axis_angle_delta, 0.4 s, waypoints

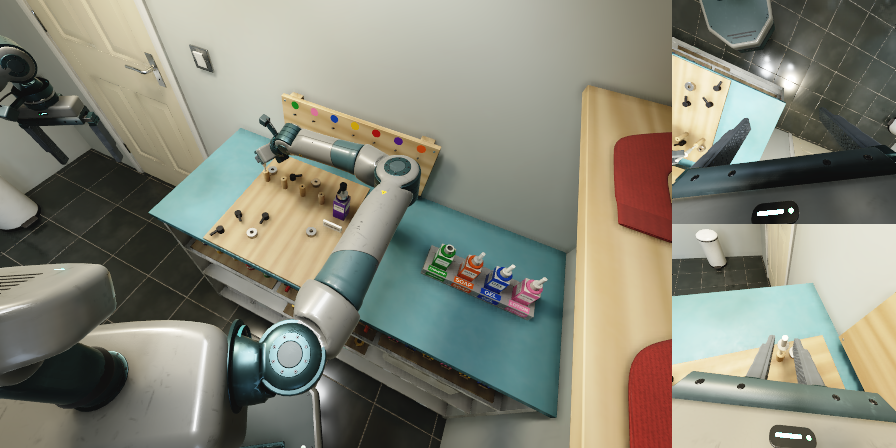R 795 -138 143, 55 42 -72, 60 -80 0, 34. L 640 290 307, 0 0 -100, 0 100 0, 128. Base. Camera -26 -279 894, 56 -9 -82, -11 -99 4

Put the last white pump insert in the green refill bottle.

right position: 0.0 0.0 0.0; rotation: 0.33 0.10 -0.94 0.6; gripper: 0.8
left position: 0.0 0.0 0.0
base: 0.0 0.0 0.1
